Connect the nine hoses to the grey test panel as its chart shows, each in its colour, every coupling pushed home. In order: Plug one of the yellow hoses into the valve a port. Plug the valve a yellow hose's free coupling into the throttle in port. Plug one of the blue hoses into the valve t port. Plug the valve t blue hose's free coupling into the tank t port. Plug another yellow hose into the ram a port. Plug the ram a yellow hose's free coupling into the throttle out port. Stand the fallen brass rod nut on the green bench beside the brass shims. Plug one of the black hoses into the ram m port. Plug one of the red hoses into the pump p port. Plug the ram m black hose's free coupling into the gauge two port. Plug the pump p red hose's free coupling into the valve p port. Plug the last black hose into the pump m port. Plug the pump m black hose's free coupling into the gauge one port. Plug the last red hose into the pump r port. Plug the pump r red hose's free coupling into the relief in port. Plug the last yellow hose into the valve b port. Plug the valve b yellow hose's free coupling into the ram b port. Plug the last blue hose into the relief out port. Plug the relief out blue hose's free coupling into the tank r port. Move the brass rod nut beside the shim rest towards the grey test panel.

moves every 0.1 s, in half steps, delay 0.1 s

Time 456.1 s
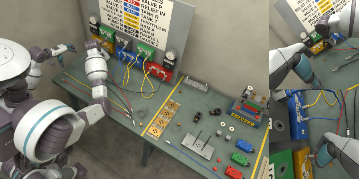C554 R447793559496548588540581458002t521542653i524572655m509556579e453773417 L387771520519594528448534422119t522513652i533374655m509371654e303801419

hold
Rt504519494i503481493 Lt500494502i500499500m500501500
Rt502508498i501492498 Lt500490502i500502500m500504500
R502500502500500502500t500499500i500501500 Lt500488501i500506500m500508500
Lt500488500i500509500m500510500
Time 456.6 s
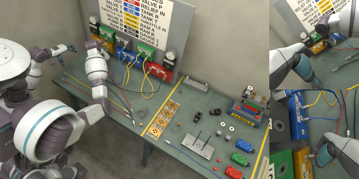C554 R447793559496548588540581458003t521541653i524572655m509556579e453773417 L387771520519594528448534422112t522506654i533376655m509372654e303801419

R500500502500500500500 Lt500491499i500510499m500511500
R500500500t501499500i500500499 Lt500491500i500510500m500511500
Rt501498500i500502500 Lt500490500i500510500m500511500
R499492484t501494500i499507500m500500502 L502500502497496496500t500489500i500510500m500511500
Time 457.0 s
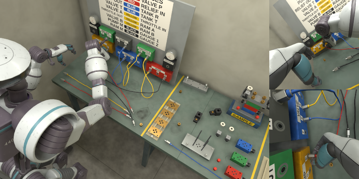C554 R447793559496548588540581458005t521539653i524574655m509556579e453773417 L387771520519594528448534422086t522494653i533389655m509387654e303801419

R498482464t500492500i498510500m500498505 L507500505496490488500t500489500i500510500m500510500
R497472442502492500500t500494500i499507500m500498509e542522459 L511500506493484483500t500490500i501510500m500510500
R493466428502482502500t500498500m500499505e570518446 L513500508490478477500t500491500i501511500m500511500
R489468419502472502500m500500503e571522436 L516500510490474475500t500492500i500511500m500511500e560518468
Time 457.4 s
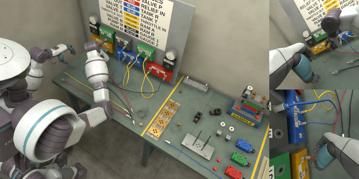C554 R446789550493547588542582460016t521532653i523583655m509554586e457776412 L388771521526593526458535416059t522481653i534402655m509400655e308803417

R483472420503464504500m500500503e558526432 L518504509490474473500t500492500i500505500m500511500e529510479
R479472420505462503500e552524431 L516504510490474473500t500498500i500505500m500505500e497502492
R479470420505462503500m500500503e550520433 L514502510490474473500t500498500i500504500m500504500e501502492
R491468416505462503500m500500503e556514430 L514502510490474473500t500500499i500502500m500501500e508502489
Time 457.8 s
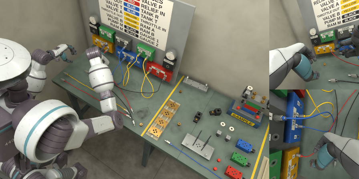C554 R442782532471544585548584473016t522532653i523583655m509554589e470782398 L393772523539589525482534408042t522473653i534411655m509411655e315805413

R510470411503462504500e561508425 L518504509490474473500t500494499i499503499m500504499e501500494
R530468410503466504500m500500503e566502420 L520504509490476473500t500499500i500501500m500501500e492498499
R540472410503468504500e568496418 L516504510488476474500t500498500i500503500m500502500e492498501
R547474413502470502500e568492416 L515504508488474474500t499502500i500499500m500499500e512502496
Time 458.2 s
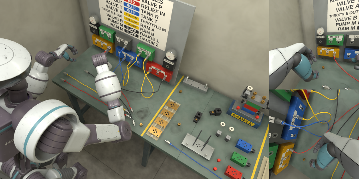C554 R445775513450541576551585488016t522532653i523583655m509554592e483784382 L397772525552581526506527404037t522471653i533414655m509414654e315805412

R551472415504472501500e566488417 L516502510488474474500t499500500i500499500e515504495
R555472414503474504500e561484415 L518504509488476474500e507500503
R555472414503472504500e559480416 L518504509488476474500e496498511
R553472414502472502500e557474416 L516504510488476474500e503500508
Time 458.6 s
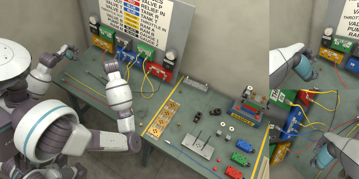C554 R454770497437539568551586498016t522533653i523583655m509554593e496781365 L400772527561574529526516405038t521471653i533413655m509413654e316806411

R551474415502472502500 L518506509486476474500e516502501
R552472419502474502500 L520502509486476474500e515500508
R550476421503476504500 L519504507486478474500e504500514
R540482437503480504500 L516506510485478472500e513504508
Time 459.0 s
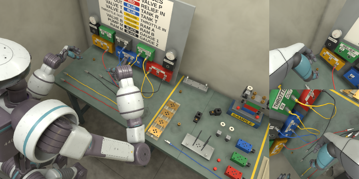C554 R466764477424537554549586511016t522533653i523583655m509554593e507776347 L405773530570562535546498411038t521471653i533413655m509413654e318805413

R529484455502484502500 L518504509485478472500e516502510
R517490477 L518502509483478472500e505496519
R507496493500496500500 L518504509483478472500e511498517
L518506509483480472500e514500514
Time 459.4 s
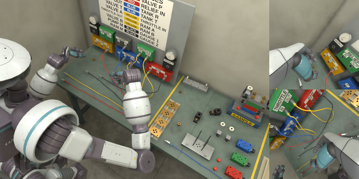C554 R471761468419535548547587516016t522533653i523583655m509554593e512772337 L409773532576551541557477421038t521471653i533413655m509413654e320805416

L520506509483480472500e520502511
L520504509483482472500e514498514
L520504509483482470500e503496522
L518502509483482470500e500494524
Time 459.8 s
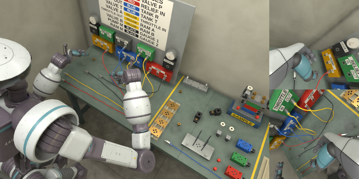C554 R471761468419535547547587517016t522533653i523583655m509554593e513772337 L413774534579539546561455434038t521471653i533413655m509413654e324806418

L518504509481482471500e507496519
L520504509481484471500e511498517
L521506507481484471500e512498514
L519504507483484470500e510498515
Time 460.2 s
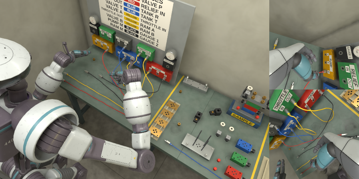C554 R471761468419535547547587517016t522533653i523583655m509554593e513771337 L417774536580527553556434449038t521471653i533413655m509413654e325805422

L520502509483484470500e529502501
L520506509481484473500e550508484
L522504509483484470500e563508476
L524506510483484470500e565506475
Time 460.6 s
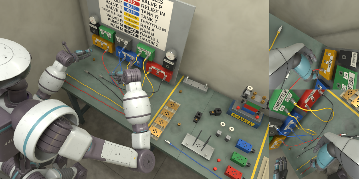C554 R471761468419535547547587517016t522533653i523583655m509554593e513772337 L421774539578517560544417465038t521471653i533413655m509413654e331805422

L527514514483484472500e565504477
L534526525486486478500e561500486
L542546536490490485500e552498496
L545554541494494491500e539496506
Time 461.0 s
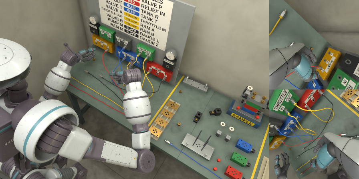C554 R471761468419535547547587517016t522533653i523583655m509554593e513771337 L428778543574509567530407479038t521471653i533413655m509413654e344806418

L543556542e526496512
L534548535e520494513
L526538526e516494512
L515522516e509496509
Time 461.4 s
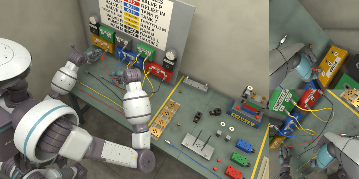C554 R471761468419535547547587517016t522533653i523583655m509554593e513772337 L436789552573508568528406481038t521471653i533413655m509413654e351805420

L505510505e503500504
hold
hold
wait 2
L511498504503500504500
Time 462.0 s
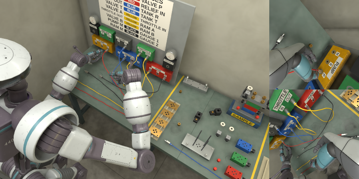C554 R471761468419535547547587517016t522533653i523583655m509554593e513772337 L438791553573508568528406481038t521471653i533413655m509413654e352805421

L524496508505500507500
L532494513506500509500
L535498515504500510500
L529500516503500506500e518492521
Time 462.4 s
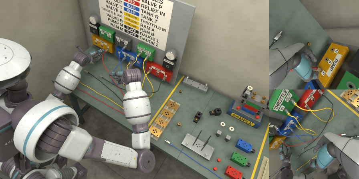C554 R471761468419535547547587517016t522533653i523583655m509554593e513772337 L442791554573509568532408478038t521471653i533413655m509413654e355804423

L521502515
L511502508
hold
hold
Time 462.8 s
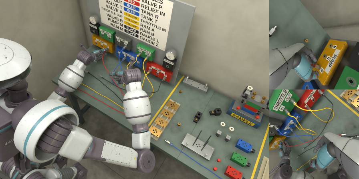C554 R471761468419535547547587517016t522533653i523583655m509554593e513772337 L446791558573510568535409477038t521471653i533413655m509413654e359803427

hold
Lt500499500i500502500m500501500
Lt500496500i500505500m500504500
Li500505500
Lt500496500i500505500m500504500
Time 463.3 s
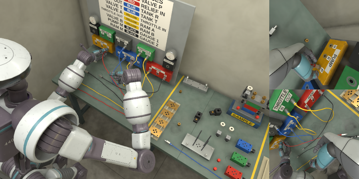C554 R471761468419535547547587517016t522533653i523583655m509554593e513772337 L446791557573510568535409477033t521469653i534416655m509415654e359803426

Lt500497500i500505500m500504500
Lt500497500i500505500m500504500
Lt500497500i500505500m500504500
Lt500497500i500506500m500504500
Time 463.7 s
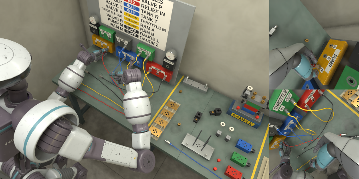C554 R471761468419535547547587517016t522533653i523583655m509554593e513772337 L446791557573510568535409477023t521465653i534422655m509420654e359803426

Lt500497500i500501499m500504500
Lt500496500m500504500
Lt500496500i500498500m500504500
Lt500496500m500505500
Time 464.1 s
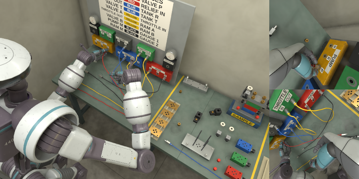C554 R471761468419535547547587517016t522533653i523583655m509554593e513772337 L446791557573510568535409477016t521461653i534424654m509424654e359803426

Lt500496500i500499500m500505500
Lt500496500i500499500m500505500
Lt500496500m500505500
Lt500496500m500506499
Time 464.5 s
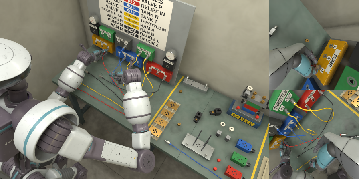C554 R471761468419535547547587517016t522533653i523583655m509554593e513772337 L446791557573510568535409477011t522457653i534423654m509429655e359803426

Lt500497500m500506499
Lt500501500m500501499
L500498502t501489496i499506498m499506497
Lt501483493i499509497m499508495
Lt501484494
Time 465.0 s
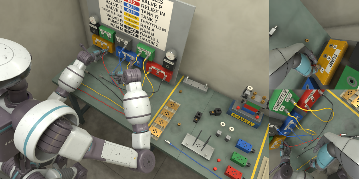C554 R471761468419535547547587517016t522533653i523583655m509554593e513772337 L446791557573510568535409477005t522453653i534423654m509432654e359803426

Lt501489496i499506498m500505498
Lt501490497
Lt501489496i498507498
Lt501488496
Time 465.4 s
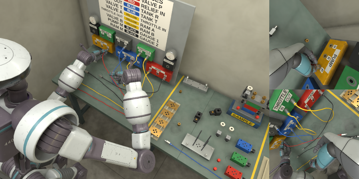C554 R471761468419535547547587517016t522533653i523583655m509554593e513772337 L446791557573510568535409477000t522449651i534425654m509436652e359803426

Lt501487495i498508498m500505498
L501500504
L503500506t501485494i498510497m499506497
L505500507
